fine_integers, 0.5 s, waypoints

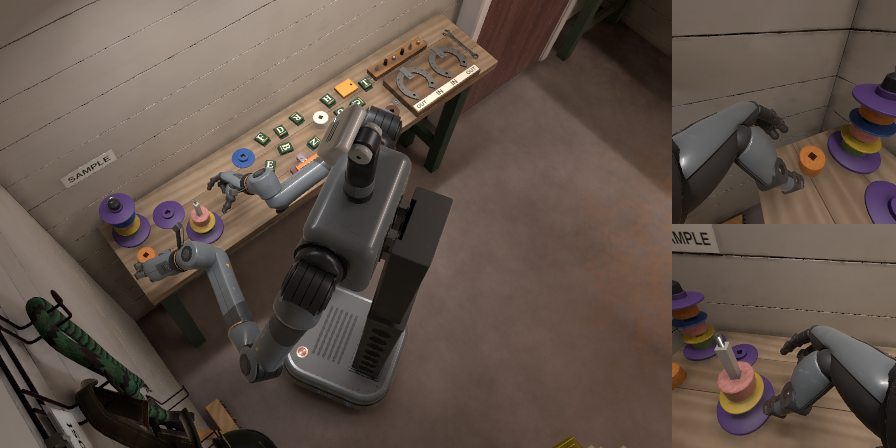R 501 -74 119, 34 44 -83, 77 -63 -2, 49, tips 17 3 124, 28 93 125, 6 44 75, -13 40 67. L 585 185 110, 48 -32 -82, -55 -84 0, 68, tips 17 -4 124, 27 -89 125, 6 -89 125, -13 -40 67. Base. Camera -88 600 1685, 13 -42 -90, -93 -37 4
50107,-7414,11917,-25134,-11855,-7504,4949,1682,263,12381,2781,9342,12546,560,4382,7486,-1309,4004,6670,58550,18518,10995,27193,-8149,8620,6808,1705,-428,12367,2739,-8871,12460,560,-8903,12470,-1311,-4034,6671,0,0,0

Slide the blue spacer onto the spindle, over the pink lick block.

51989,-18891,9495,-23586,-13626,-6744,3051,1685,1459,12346,2655,8201,12516,560,4381,7430,-1327,3997,6625,58541,18454,11008,27213,-8140,8628,6829,1707,-369,12367,2752,-8854,12459,560,-8885,12472,-1322,-4043,6622,0,0,2
